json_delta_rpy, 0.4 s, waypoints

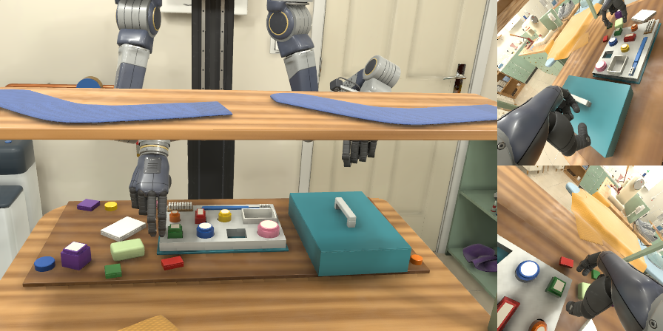R 572 -134 74, 0 -1 -100, 100 -4 0, 60, tips 15 9 125, 23 84 126, 6 84 126, -10 41 60, -22 39 55. L 455 310 151, 0 0 -100, -82 58 0, 11, tips 18 -28 107, 17 -66 108, 6 -44 74, -10 -40 66, -21 -39 60. Base. Camera 1468 -67 541, -93 12 -35, 11 99 4

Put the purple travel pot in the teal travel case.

{"right": {"position": {"x": 48.5, "y": -150.6, "z": 1.9}, "rotation": {"roll": 0.8, "pitch": 0.1, "yaw": -20.4}, "grip": 0.64, "thumb": {"thumb_x": 0.1, "thumb_y": -0.6, "thumb_z": 0.0}, "index": {"index_x": 0.0, "index_y": 0.3, "index_z": 0.0}, "middle": {"middle_x": 0.0, "middle_y": 1.2, "middle_z": 0.0}, "ring": {"ring_x": 0.0, "ring_y": -1.0, "ring_z": 5.0}, "little": {"little_x": 0.4, "little_y": -0.3, "little_z": 4.2}}, "left": {"position": {"x": 0.1, "y": -0.6, "z": 0.2}, "thumb": {"thumb_x": 0.0, "thumb_y": 0.1, "thumb_z": 0.0}, "index": {"index_x": -0.1, "index_y": 0.4, "index_z": -0.2}, "middle": {"middle_x": 0.0, "middle_y": -0.2, "middle_z": -0.1}, "ring": {"ring_x": -0.1, "ring_y": -0.1, "ring_z": -0.8}, "little": {"little_x": 0.3, "little_y": 0.1, "little_z": -0.1}}, "base": {"forward": 0.1, "left": 0.1, "turn_left": 0.0}}
